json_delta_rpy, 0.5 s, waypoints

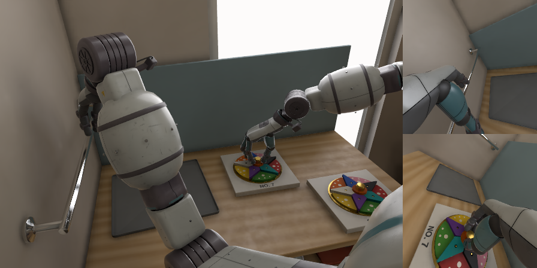R 589 -431 70, 2 1 -100, 86 51 2, 22, tips 21 37 154, 34 75 155, 9 83 155. L 723 70 361, 0 0 -100, -100 0 0, 119, tips 21 14 152, 30 -130 154, 6 -130 154. Base. Camera 104 377 723, 60 -63 -50, -74 -67 -5

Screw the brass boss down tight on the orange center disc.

{"right": {"position": {"x": 0.8, "y": 0.5, "z": -0.5}, "rotation": {"roll": 0.1, "pitch": 0.0, "yaw": -13.7}, "grip": 0.05, "thumb": {"thumb_x": 2.6, "thumb_y": 16.2, "thumb_z": -4.7}, "index": {"index_x": -1.0, "index_y": -8.1, "index_z": -3.5}, "middle": {"middle_x": -1.0, "middle_y": -11.0, "middle_z": -4.0}}, "left": {"position": {"x": 0.1, "y": 0.1, "z": 0.1}, "thumb": {"thumb_x": -0.1, "thumb_y": -0.1, "thumb_z": 0.0}, "index": {"index_x": 0.0, "index_y": 0.1, "index_z": 0.0}, "middle": {"middle_x": 0.0, "middle_y": 0.1, "middle_z": 0.0}}, "base": {"forward": 0.0, "left": 0.1, "turn_left": 0.0}}
